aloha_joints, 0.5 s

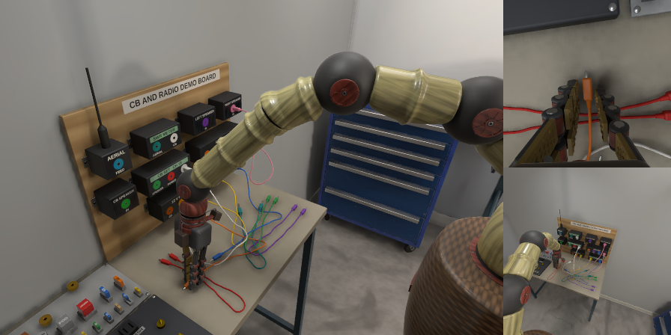R joints -26 54 18 65 14 42 -75, 672 369 23, -4 17 -99, 100 2 -4, 20. Torso joints 328. Camera 158 736 743, 55 -66 -52, -77 -64 1
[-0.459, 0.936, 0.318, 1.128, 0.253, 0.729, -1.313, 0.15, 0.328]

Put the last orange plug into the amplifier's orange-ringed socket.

[-0.459, 0.934, 0.321, 1.131, 0.257, 0.716, -1.319, 0.00, 0.328]
